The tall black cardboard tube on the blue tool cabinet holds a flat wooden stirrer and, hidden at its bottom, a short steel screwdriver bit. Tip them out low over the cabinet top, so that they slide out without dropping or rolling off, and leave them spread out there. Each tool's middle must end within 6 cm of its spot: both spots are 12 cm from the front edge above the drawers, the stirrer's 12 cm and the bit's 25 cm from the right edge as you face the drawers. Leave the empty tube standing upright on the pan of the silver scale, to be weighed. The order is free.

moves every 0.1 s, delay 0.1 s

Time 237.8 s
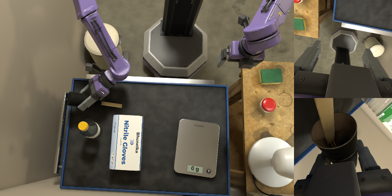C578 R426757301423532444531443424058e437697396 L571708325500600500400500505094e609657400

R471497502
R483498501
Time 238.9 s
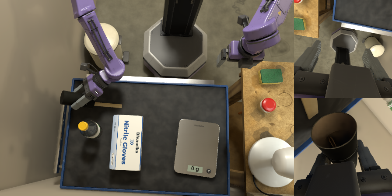C578 R423755301420528447532445423058e438696396 L570708325500600500400500505094e609657400

R561496506500508507500
R559498512501508508500
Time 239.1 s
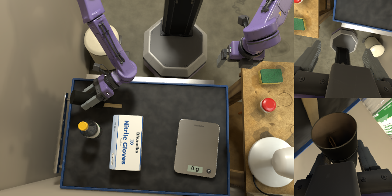C578 R434754301417525450531446421058e445694390 L571708325500600500400500505094e609657400

R556500517502509509500
R547500515505509509500
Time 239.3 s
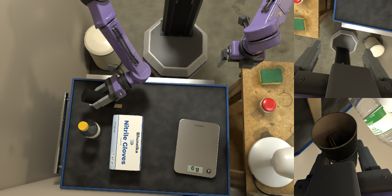C578 R445754303413521455529448420058e454693384 L571708325500600500400500505094e609657400

R536499511508508509500
R521498503513507509500
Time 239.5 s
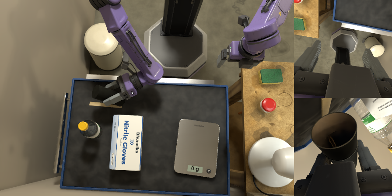C578 R452754306411518458528450418058e464692380 L571708325500600500400500505094e608657400

R511498498517506508500
R504498494520505507500
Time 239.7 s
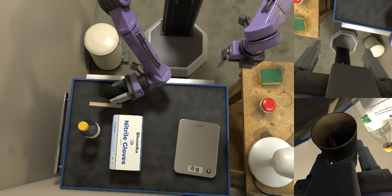C578 R459754308407514465526459413058e471692377 L571708325500600500400500505094e608657400

R502498494520504506500
R502498493521504505500
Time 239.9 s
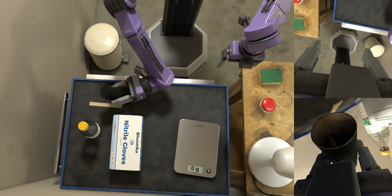C578 R460753307405514471525472407058e475693376 L571708325500600500400500505094e609657400

R503499493520504505500
R502499492521505504500
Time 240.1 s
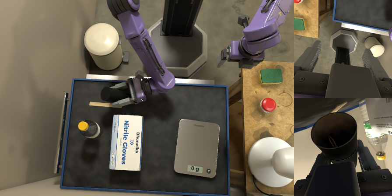C578 R461753305404514475523485404058e478694375 L571708325500600500400500505094e609657400

R501500493520505504500
R501500493520504503500
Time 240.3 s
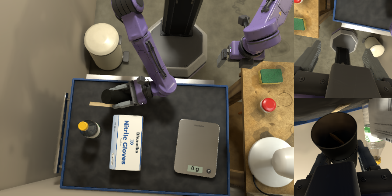C578 R461753304403514480520498402058e481695374 L571708325500600500400500505094e609657400

R501500494517503503500
hold
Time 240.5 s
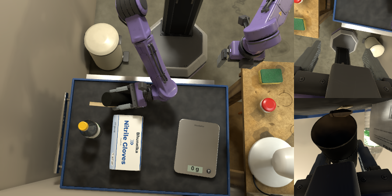C578 R461753303402514485517511402058e484697373 L571708325500600500400500505094e609657400

R500499500501500500500
R500499503492498499500
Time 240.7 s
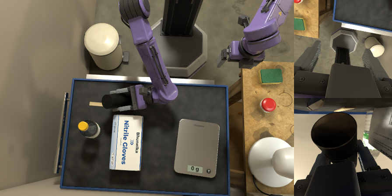C578 R461753302402514487515520403058e486699372 L571708325500600500400500505094e609657400

R499499506485497498500
R499499507481496497500
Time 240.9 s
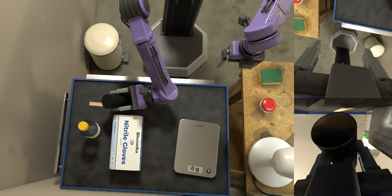C578 R462753302402514486516517403058e486698373 L571708325500600500400500505094e609657400

R498499508480496496500
R498500508479496495500
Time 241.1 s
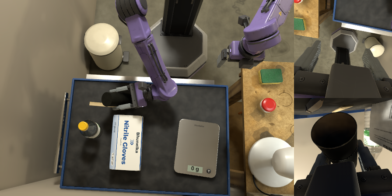C578 R461753303403514482519505402058e483696374 L571708325500600500400500505094e609657400

R498500508479495495500
R498501507479495495500
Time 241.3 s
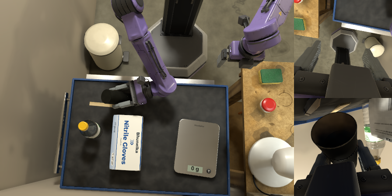C578 R461753305404514477522492403058e480694375 L571708325500600500400500505094e609657400

R497501507480495494500
R497502506480496493500
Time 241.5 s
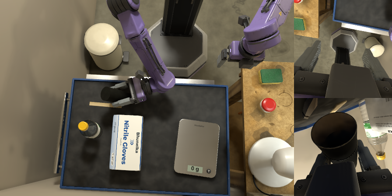C578 R461753306405514472525478406058e476693376 L571708325500600500400500505094e609657400

R496503506482496492500
R495503505485497489500
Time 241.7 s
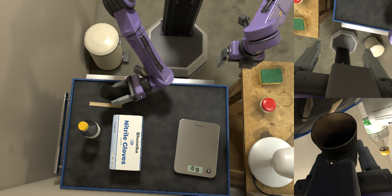C578 R460753307407514467526465410058e473692377 L571708325500600500400500505094e609657400

R495504503488497486500
R494504502492498482500
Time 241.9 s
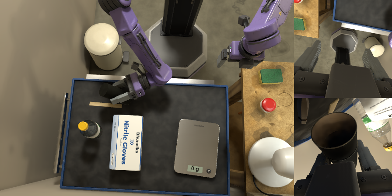C578 R459754308408516464526454415058e468691378 L571708325500600500400500505094e609657400

R493505501494498481500
R494504500496498483500
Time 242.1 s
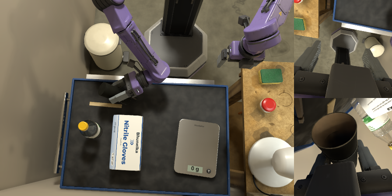C578 R458755308411524461522447418058e463692380 L571708325500600500400500505094e609657400

R496503500497499487500
R498502500499499492500
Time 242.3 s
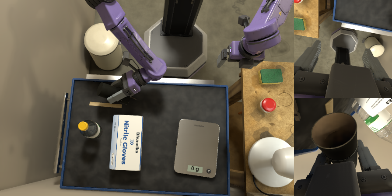C578 R457755308415533459516442420058e456692383 L571708325500600500400500505094e609657400

hold
hold
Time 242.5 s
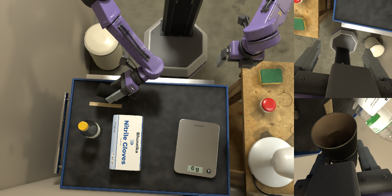C578 R456756308417538458512440421058e453693385 L570708325500600500400500505094e609657400

hold
hold
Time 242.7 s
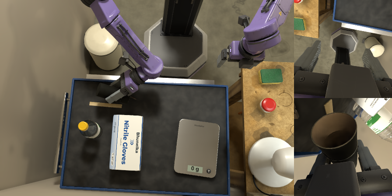C578 R456756308418539458512440421058e452693385 L571708325500600500400500505094e609657400

R506496497499500496500
R513492493498500491500
R521487489498499485500e498498502
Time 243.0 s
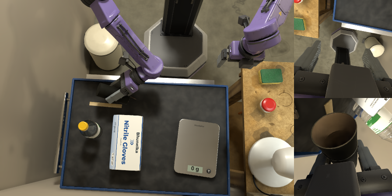C578 R457756308418539458512440421058e452693385 L571708325500600500400500505094e609657400

R527485486497499482500
R532484483497498479500
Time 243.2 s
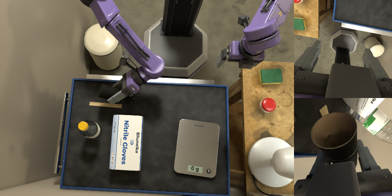C578 R460754306422546457507438422058e452693385 L571708325500600500400500505094e609657400

R534485481497498478500
R535487481497498478500
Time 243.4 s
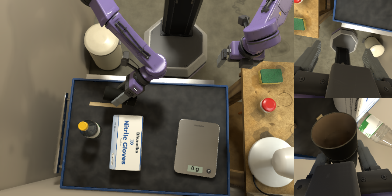C578 R466751303429554456499436423058e451693386 L571708325500600500400500505094e609657400

R535488480497499478500
R536489480496499478500
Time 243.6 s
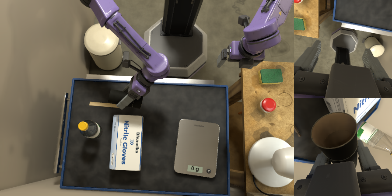C578 R472748300437563454491436424058e451694385 L571708325500600500400500505094e609657400

R537489480496499478500
R537490481496498478500
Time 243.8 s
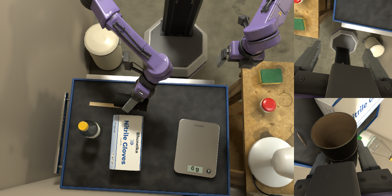C578 R479746296447570453482436425058e452696384 L571708325500600500400500505094e609657400

R537491481497498478500
R537492481497498478500
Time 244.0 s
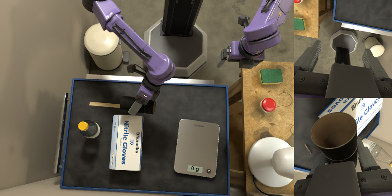C578 R486744293457576451474438426058e454697382 L571708325500600500400500505094e609657400

R537493481497498478500
R537495481496499478500
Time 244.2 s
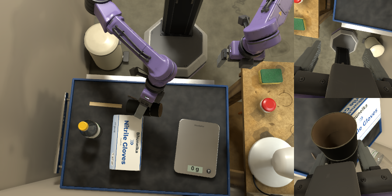C578 R492743289469580449466441427058e455700381 L571708325500600500400500505094e609657400

R537497481496499478500
R537498481496499477500
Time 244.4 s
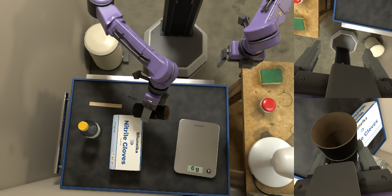C578 R499742286480583448459445428058e457702379 L571708325500600500400500505094e609657400

R538500481496498477500
R537501481496498478500
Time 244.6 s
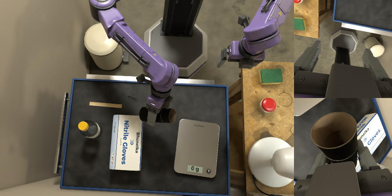C578 R506741282492584446452449429058e458705378 L571708325500600500400500505094e609657400

R538503481496498478500
R538504481496499478500
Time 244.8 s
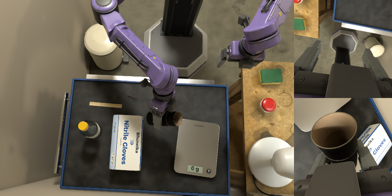C578 R513741279505583444446455429058e460708376 L571708325500600500400500505094e609657400

R538506482496499478500
R537507482496498478500
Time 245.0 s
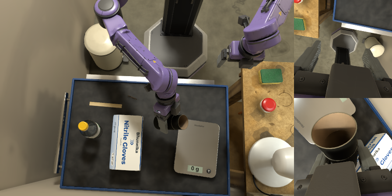C578 R520742276517580443440462429058e463712375 L571708325500600500400500505094e609657400

R537509482497498478500
R537510482497498477500
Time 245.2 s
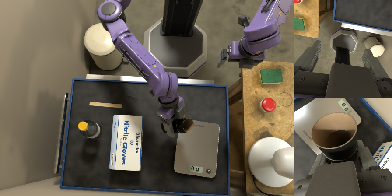C578 R527743272528576441436469430058e465716373 L571708325500600500400500505094e609657400

R537511482496499477500
R537512482496499478500
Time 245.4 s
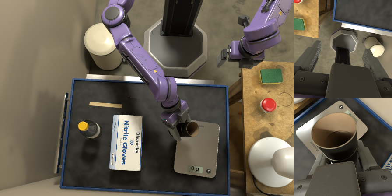C578 R533745269539570441433477429058e469721372 L571708325500600500400500505094e609657400

R537512483496499478500
R534514484496499480500
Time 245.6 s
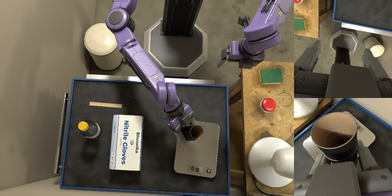C578 R540747266549563439431486429058e473726371 L571708325500600500400500505094e609657400

R529516487497499483500
R519518491498499489500
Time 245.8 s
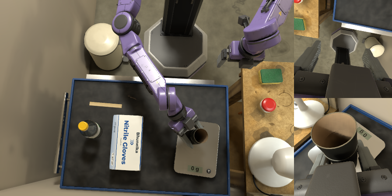C578 R546749263557555439430494429058e478730371 L571708325500600500400500505094e609657400

R510517495499500494500
R504513498499500497500
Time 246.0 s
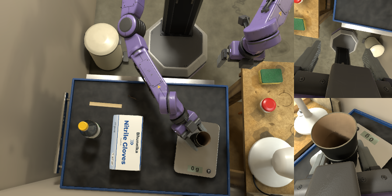C578 R550752261562549439430499428058e482733371 L571708325500600500400500505094e609657400

R501509500
hold
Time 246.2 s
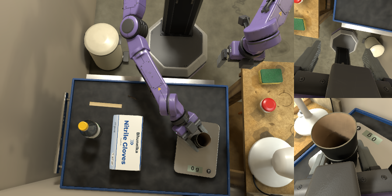C578 R551755260563547438430500429058e484735371 L571708325500600500400500505094e609657400

hold
hold
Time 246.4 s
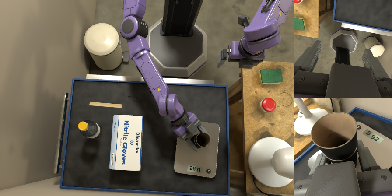C578 R551756260563546438430500429058e484735371 L571708325500600500400500505094e609657400

R500501500500500501536
hold
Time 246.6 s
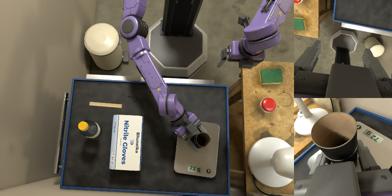C578 R551756260563547438430500428058e484735371 L571708325500600500400500505094e609657400

hold
hold
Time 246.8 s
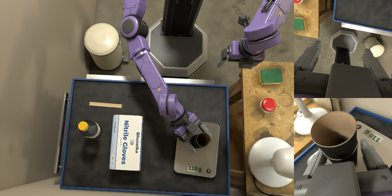C578 R551756260563547438430500429090e484735371 L571708325500600500400500505094e609657400

R498497503
R492493509
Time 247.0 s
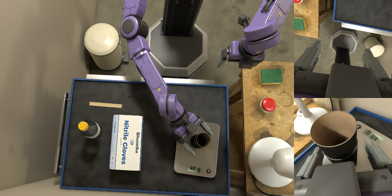C578 R551756260563547438430500429094e484735371 L571708325500600500400500505094e609657400

R484487516
R477482523
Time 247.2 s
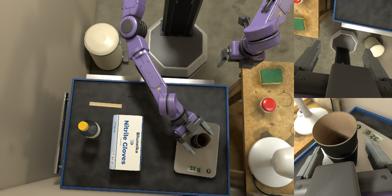C578 R550755261563547438430499429094e481736372 L571708325500600500400500505094e609657400

R472476528
R470469531
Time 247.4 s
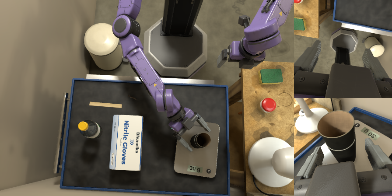C578 R547752265563547438430499429094e474736373 L571708325500600500400500505094e609657400

R472466529
R477469525
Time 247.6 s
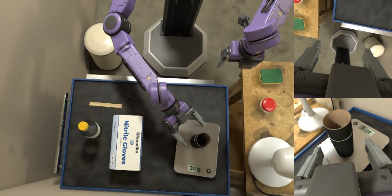C578 R542749269563547438430499429094e464736376 L571708325500600500400500505094e609657400

R484478517
R492488509
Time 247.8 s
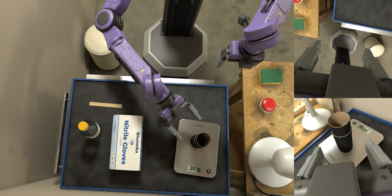C578 R536741275563547438430499429094e458734378 L571708325500600500400500505094e609657400

hold
hold
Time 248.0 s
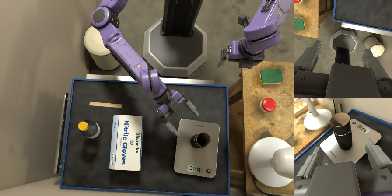C578 R534739277563547438430499429094e455734379 L571708325500600500400500505094e609657400

hold
hold
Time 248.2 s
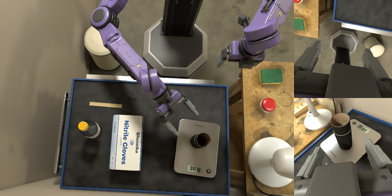C578 R534738277563547438430500429094e455733379 L571708325500600500400500505094e609657400

hold
hold
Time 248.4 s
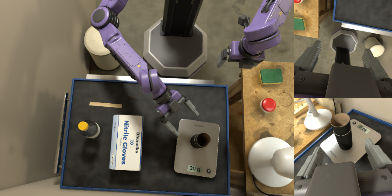C578 R534738277563547438430500428094e455733379 L571708325500600500400500505094e609657400

hold
hold
